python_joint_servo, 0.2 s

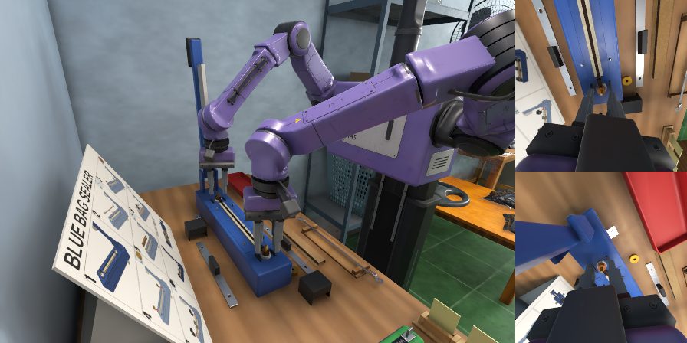R joints 138 -7 7 90 15 -55 136, 546 -161 897, 0 0 -100, -93 36 0, 27. L joints 123 18 41 87 -32 -71 -47, 549 125 896, 0 0 -100, -93 36 0, 27. Torso joints 705. Base. Camera 788 493 1231, -46 -81 -37, -87 49 3
right.servo_j([2.401, -0.123, 0.129, 1.573, 0.259, -0.959, 2.371])
right.gripper.move(0.027)
left.servo_j([2.140, 0.320, 0.722, 1.516, -0.557, -1.247, -0.819])
left.gripper.move(0.027)
torso.move(0.705)
base.move(0.000, 0.000, 0.000)

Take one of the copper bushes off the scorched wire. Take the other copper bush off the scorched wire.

right.servo_j([2.370, -0.132, 0.121, 1.570, 0.257, -0.925, 2.372])
left.servo_j([2.113, 0.321, 0.718, 1.519, -0.588, -1.207, -0.847])
